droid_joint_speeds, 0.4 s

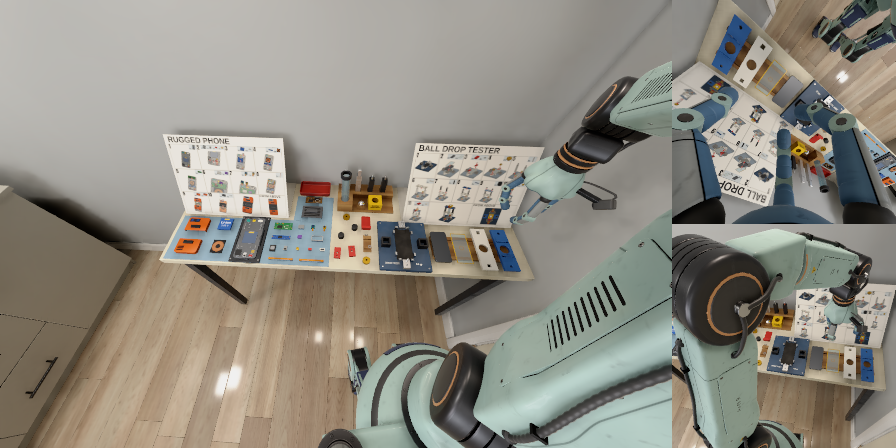R joints 41 7 110 6 58 -134, 314 -268 307, 0 0 -100, 0 100 0, 56, tips 0 -64 147, 19 11 147, -19 11 147. Torso joints 286. Base. Camera 42 202 744, 54 -6 -84, -11 -99 0

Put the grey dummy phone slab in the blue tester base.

[-0.04, 0.09, 0.03, 0.00, -0.12, 0.81, 0.62, 0.000, 0.000, 0.000, 0.000, 0.000, 0.000, 0.000, 0.000, 0.000, 0.000, 0.000, 0.000, 0.000]
